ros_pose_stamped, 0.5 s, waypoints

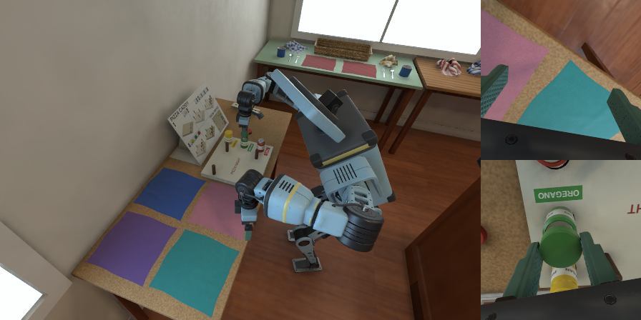R 461 -237 919, -1 0 -100, 21 98 0, 42. L 483 353 973, 0 0 -100, 0 100 0, 110. Base. Camera 546 836 1749, -5 -72 -69, -100 4 3
right_pose: {position: {x: 0.4609, y: -0.2372, z: 0.9191}, orientation: {x: -0.106, y: -0.994, z: -0.001, w: 0.006}}
right_gripper: {position: 0.0418}
left_pose: {position: {x: 0.4835, y: 0.3527, z: 0.9728}, orientation: {x: 0.000, y: 1.000, z: 0.000, w: 0.000}}
left_gripper: {position: 0.1100}
base: {forward: 0.0000, left: 0.0000, turn_left: 0.000}

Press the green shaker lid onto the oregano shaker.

right_pose: {position: {x: 0.4597, y: -0.2384, z: 0.9121}, orientation: {x: -0.106, y: -0.994, z: -0.001, w: 0.006}}
right_gripper: {position: 0.0318}
left_pose: {position: {x: 0.4834, y: 0.3528, z: 0.9727}, orientation: {x: 0.000, y: 1.000, z: 0.000, w: 0.000}}
base: {forward: -0.0001, left: -0.0001, turn_left: 0.000}
